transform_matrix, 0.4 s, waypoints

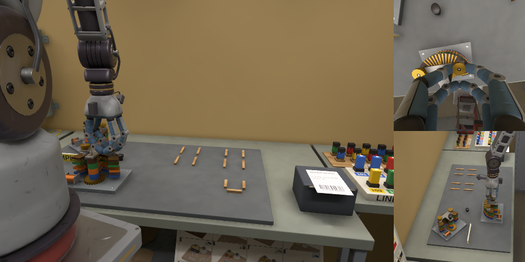R 621 185 115, -1 0 -100, 12 -99 0, 19, tips 18 -18 147, 18 18 146, -18 7 143, -18 -7 143. Base. Camera 84 -312 388, 87 38 -31, 40 -92 1
matrix: 0.992 0.123 -0.009 0.621 0.123 -0.992 -0.001 0.185 -0.009 0.000 -1.000 0.115; gripper: 0.019; thumb: 0.018 -0.018 0.147; index: 0.018 0.018 0.146; middle: -0.018 0.007 0.143; ring: -0.018 -0.007 0.143
base: 0.000 0.000 0.000

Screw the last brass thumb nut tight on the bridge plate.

matrix: 0.680 -0.733 -0.006 0.626 -0.733 -0.680 -0.003 0.200 -0.001 0.006 -1.000 0.115; gripper: 0.018; thumb: 0.018 -0.018 0.146; middle: -0.018 0.008 0.143; ring: -0.018 -0.008 0.143
